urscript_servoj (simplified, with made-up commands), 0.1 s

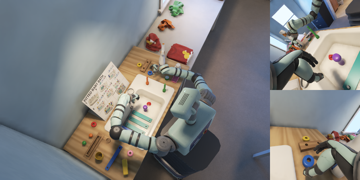R joints 41 48 -22 102 54 -90 107, 609 -264 145, 28 35 -89, 82 -57 3, 60, tips 12 3 105, 18 76 106, 3 76 105. L joints 96 54 -90 94 138 -53 -31, 500 60 173, 0 0 -100, 0 100 0, 30, tips 12 -18 104, 18 -60 105, 3 -60 105. Torso joints 231. Base. Camera -29 454 1597, 37 -29 -88, -71 -70 -8
right: servoj([0.7196, 0.8298, -0.3925, 1.7838, 0.9467, -1.5628, 1.8678])
right: rq_move(66)
right: set_thumb([0.012, 0.003, 0.105])
right: set_index([0.018, 0.076, 0.106])
right: set_middle([0.003, 0.076, 0.105])
left: servoj([1.6734, 0.9450, -1.5624, 1.6387, 2.4052, -0.9282, -0.5472])
left: rq_move(161)
left: set_thumb([0.012, -0.018, 0.104])
left: set_index([0.018, -0.060, 0.105])
left: set_middle([0.003, -0.060, 0.105])
set_torso([0.231])
set_base([0.000, 0.000, 0.0000])

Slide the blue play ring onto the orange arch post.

right: servoj([0.7489, 0.7729, -0.3933, 1.7119, 0.8963, -1.6114, 1.9761])
right: rq_move(67)
right: set_thumb([0.013, 0.003, 0.105])
set_base([0.000, 0.000, -0.0003])
